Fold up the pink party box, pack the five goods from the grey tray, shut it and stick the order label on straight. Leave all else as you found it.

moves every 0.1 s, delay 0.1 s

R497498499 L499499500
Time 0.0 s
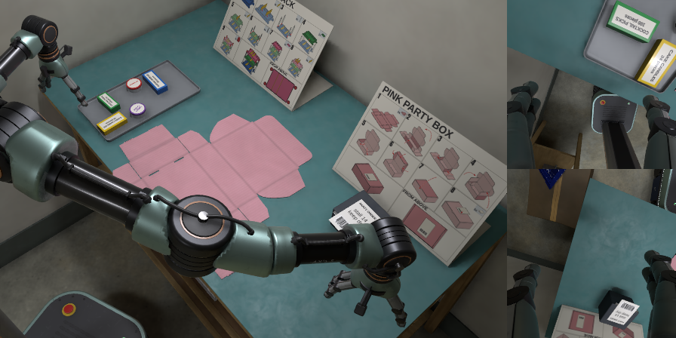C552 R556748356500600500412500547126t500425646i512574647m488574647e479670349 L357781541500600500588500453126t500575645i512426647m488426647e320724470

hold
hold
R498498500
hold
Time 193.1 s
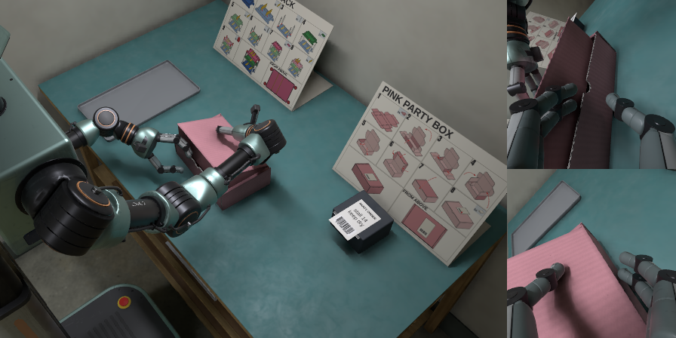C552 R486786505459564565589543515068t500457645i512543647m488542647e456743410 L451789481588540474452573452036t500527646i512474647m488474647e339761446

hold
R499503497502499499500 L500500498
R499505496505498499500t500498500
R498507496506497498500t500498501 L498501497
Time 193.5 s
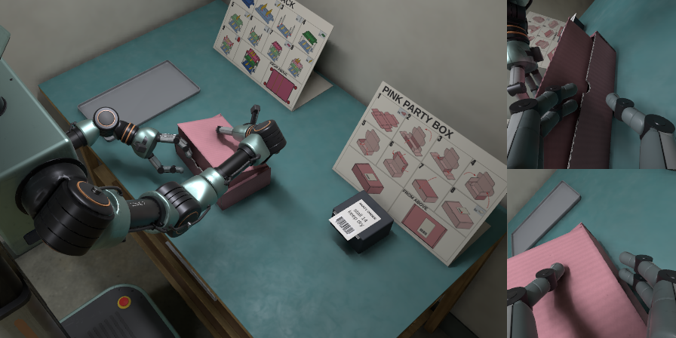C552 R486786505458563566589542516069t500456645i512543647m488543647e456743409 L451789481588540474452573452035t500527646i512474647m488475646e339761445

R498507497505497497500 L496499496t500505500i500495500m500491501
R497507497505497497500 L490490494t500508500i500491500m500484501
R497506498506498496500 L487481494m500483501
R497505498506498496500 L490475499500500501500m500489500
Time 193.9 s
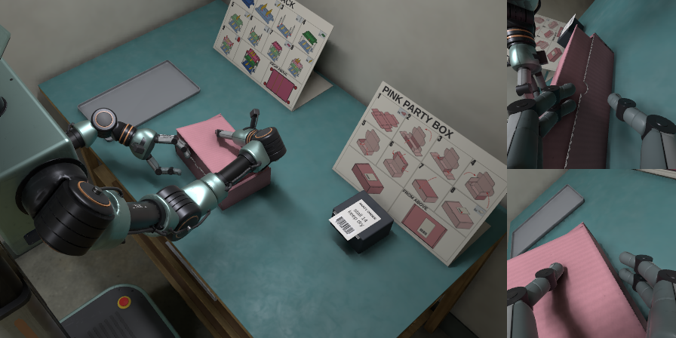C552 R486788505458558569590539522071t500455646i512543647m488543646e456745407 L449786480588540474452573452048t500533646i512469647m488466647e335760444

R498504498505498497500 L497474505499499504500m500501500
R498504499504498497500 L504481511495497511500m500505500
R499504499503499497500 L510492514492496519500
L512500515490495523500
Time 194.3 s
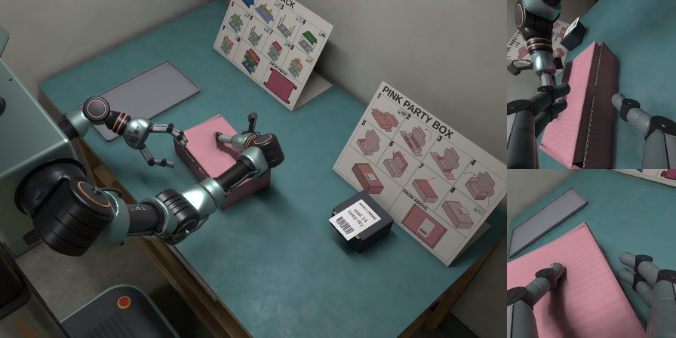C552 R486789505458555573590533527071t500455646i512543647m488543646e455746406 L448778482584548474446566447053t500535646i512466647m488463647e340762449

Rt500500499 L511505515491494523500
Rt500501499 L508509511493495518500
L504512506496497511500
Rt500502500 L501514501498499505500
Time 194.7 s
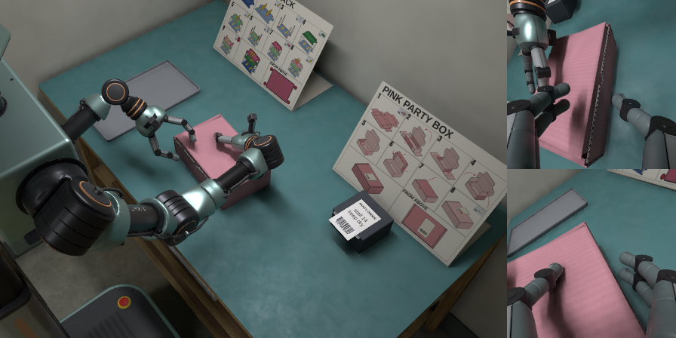C552 R486790505458554573590533527072t500454645i512543647m488543646e455746406 L452782488569567473435542437053t500535646i512466647m488465647e353763454

L499515500
Rt500503500 L499516499
L499516499m500501499
Rt500501500 L500510500m500502499
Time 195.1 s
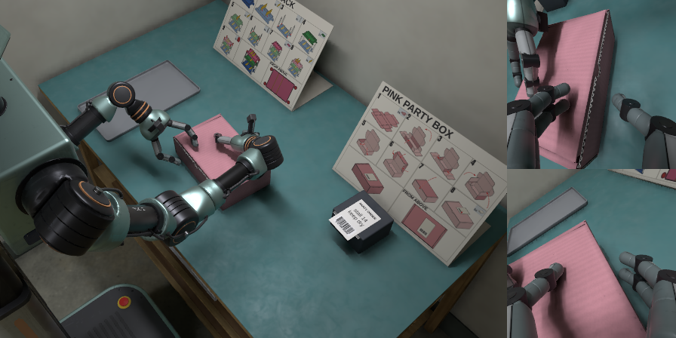C552 R485790505459555573591533527069t500456645i512543647m488543646e455746406 L452788488568568472434539436053t500535646i512466647m488464647e353763453

R500496499t500498500i500502500m500502500 L500502500
R502487499 L499493500m500503500
R504476497t500505500i500495500m500495500 L499483500
R506464493499500499500t500512500i500488500m500488500 L499470502m500502500
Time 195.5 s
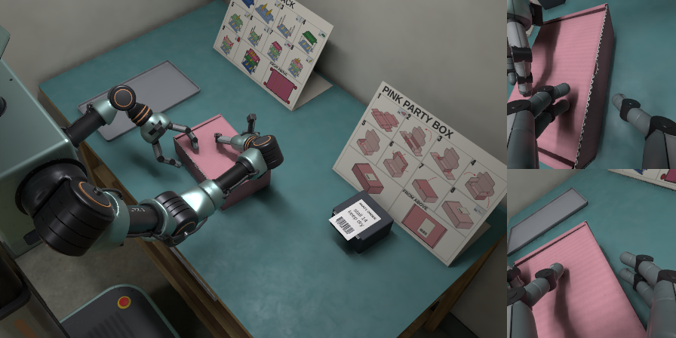C552 R486787505459555573591532527071t500455645i512544647m488544647e455747405 L452788488568568473434539436052t500535646i512466647m488465646e353763454

R508459485498500496500t500512500i500488500m500488500 L497463506500500501500t500496500i500505500m500504500
R512464471495499491500t500501500i500499500m500499500 L494463515500501504500t500496499i500503500m500502500
R514475459492499487500t500507499i500495499m500495499 L492467525500501506500t500489498i500508499m500507499
R515481453490499484500t500503500i500496500m500496500 L490471534500501507500t500496499i500503499m500503500
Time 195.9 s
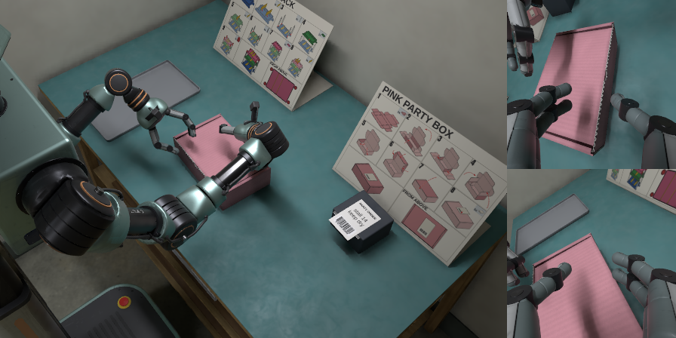C552 R491773496464562570593525526053t500465645i512534647m488535647e453749401 L451774493565571472432537436046t500532645i512469647m488468646e355762465

R515483452489500483500t500506499i500494499m500495499 L488473537500501507500t500491498i500508498m500508499
R515483451489499483500t500512497i500489498m500489498 L487473539500502507500t500504501i500499501m500499501
R516484451490499483500t500502500i500498500m500498500 L488474537500502507500
R521487451493498483500t500497501i500502501m500501501 L490479529500501506500i500496501
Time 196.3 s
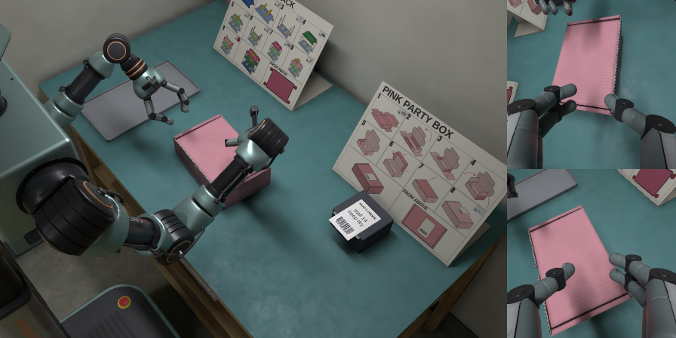C552 R497766476481578559597506524034t500475643i512526645m488527645e453753394 L446763509557577471428530438037t500527645i512473646m488473646e355756489

R527492451496496483500 L493484520500500505500
R537498452502493483500t500496501 L496491510
R544503456509490483500
R549507456512488483500
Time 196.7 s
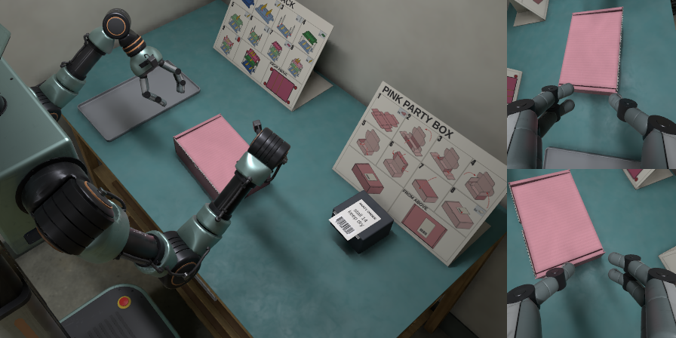C552 R510764457497582557594483530042t500470645i512529646m488529646e462755373 L443758516552580471426526438043t500531645i512470647m488471647e356752496

R551508456514488483500 L500499498
R551508457514488483500
R552508456515488483500
R552507457515488483500
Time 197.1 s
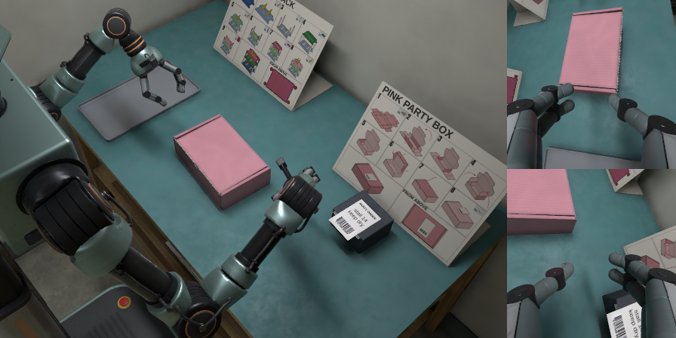C552 R532767439504570572579454540043t500469645i512529646m488529646e473746344 L443758516552580471426526438043t500531645i512470647m488471647e356752496

R550507459514489483500
R541505467511491485500
R528503477508493489500
R513501489
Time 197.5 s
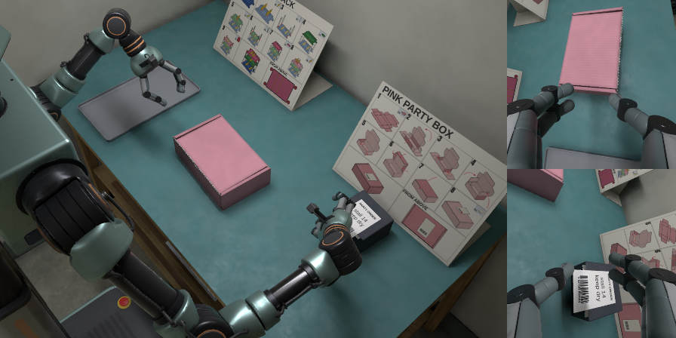C552 R551770424506554584561432540043t500469645i512529646m488529646e478738337 L444758516552580471426526438043t500531645i512470647m488471647e356753496

R503499497501499498500
hold
R497499500
R498501500
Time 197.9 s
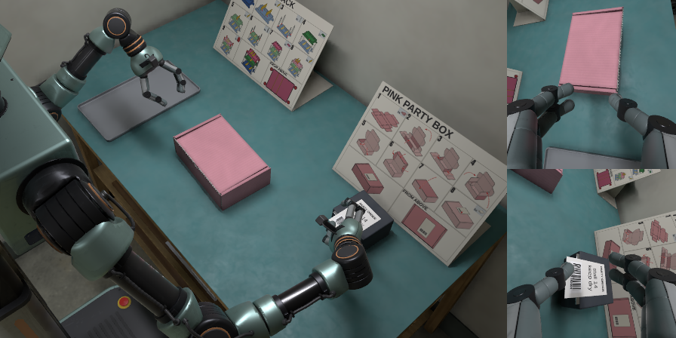C552 R553770422506553585559429540043t500469645i512529646m488529646e479738337 L443758516552580471426526438043t500531645i512470647m488471647e356753496

R500506500
R501513501
R501521502
R502526502
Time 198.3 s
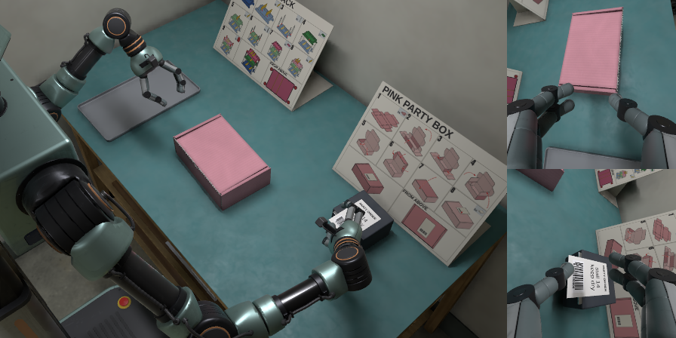C552 R554773422506553585559429540043t500469645i512529646m488529646e478739339 L443758516552580471426526438043t500531645i512470647m488471647e356753496

R503529502
R504526503500499500500
R506519505
R510510508
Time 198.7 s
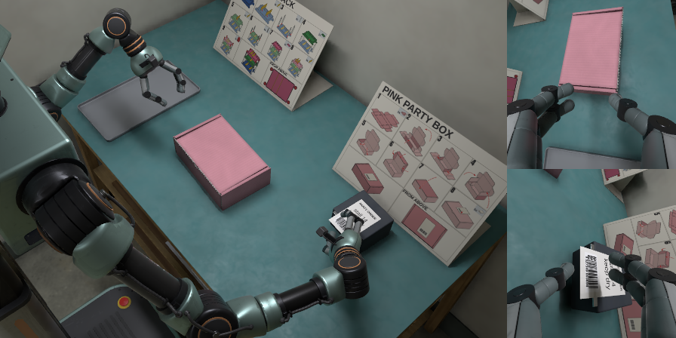C552 R556786424505552585558429540043t500469645i512529646m488529646e480741348 L443758516552580471426526438043t500531645i512470647m488471647e356753496

R513504509
R512500509
R507496506t500503500i500497500m500497500
R501495501t500504500i500496500m500496500
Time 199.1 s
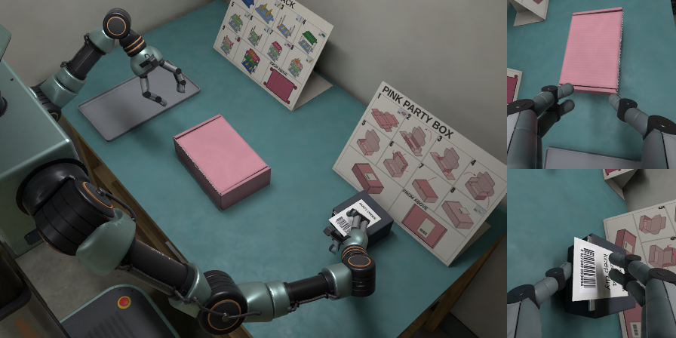C552 R561788427504552585558429540043t500469645i512529646m488529646e484739356 L444758516552580471426526438043t500531645i512470647m488471647e356753496

R497494498t500504500i500496500m500496500
R497494498i500498500m500498500
R498494499t500506499i500496499m500496499
R498495499t500504500i500495500m500495500
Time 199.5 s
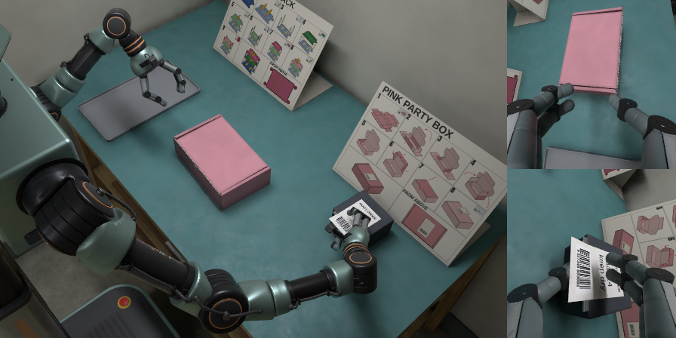C552 R561786427505553585558429540035t500474645i512525646m488525646e483740354 L443758516552580471426526438043t500531645i512470647m488471647e356753496

Rt500504500
R497499498t500503501i500496501m500496501
R497501498t500504500i500496500m500496500
R497501498t500504500i500495500m500495500
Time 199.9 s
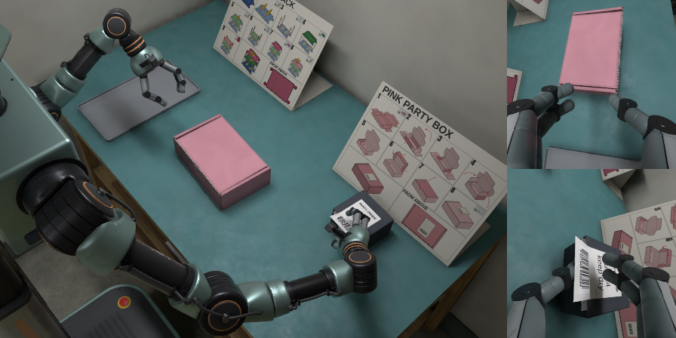C552 R560785427505553585558430540026t500478645i512521647m488521646e483740353 L443758516552580471426526438043t500531645i512470647m488471647e356753496

R497501499t500505500i500495500m500495500
Rt500504500i500495500m500495500
R497500499t500504500i500495500m500495500
R497500499t500505500i500495500m500495500
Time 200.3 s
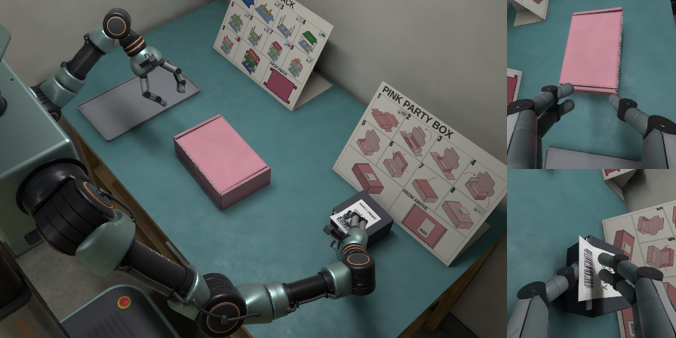C552 R560786426505553585558429540014t500484645i512515647m488515647e482740352 L443758516552580471426526438043t500531645i512470647m488471647e356753496

R497501498i500495500m500495500
Rt500504500i500495500m500495500
R498500499t500505500i500495500m500495500
Ri500495500m500499500
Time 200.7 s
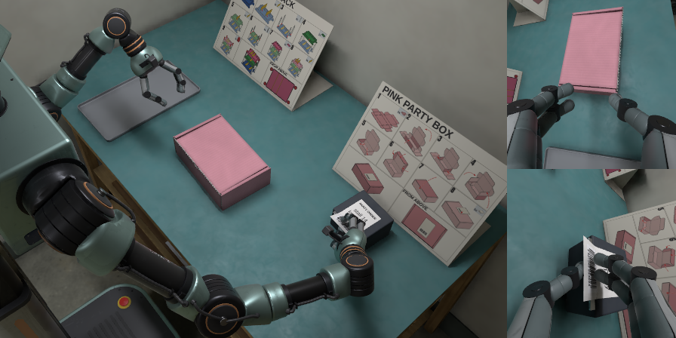C552 R559787426505552585558429540004t500489645i512509647m488510647e482741352 L443758516552580471426526438043t500531645i512470647m488471647e356753496

Rt500501500i500499500m500498499
Rt500503498i500497498m500494497
Rt500507496i500495497m500490496
Rt500509496i500494497m500490496
